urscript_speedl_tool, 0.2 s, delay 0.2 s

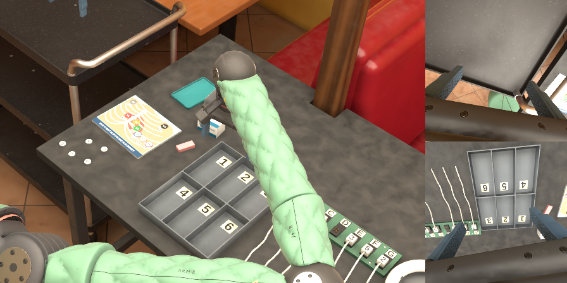R 93 1145 1132, 0 100 0, -83 0 56, 110. L -361 1202 1728, 0 100 0, 83 0 -56, 110. Camera 2204, 4 71 70, 100 -5 0

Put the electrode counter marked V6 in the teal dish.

speedl(in_tool([-0.024, 0.081, 0.047, -0.01, 0.00, 0.56]), a=5) # right
rq_move(51) # right
speedl(in_tool([0.000, -0.001, 0.000, 0.00, 0.00, 0.00]), a=5) # left
rq_move(0) # left
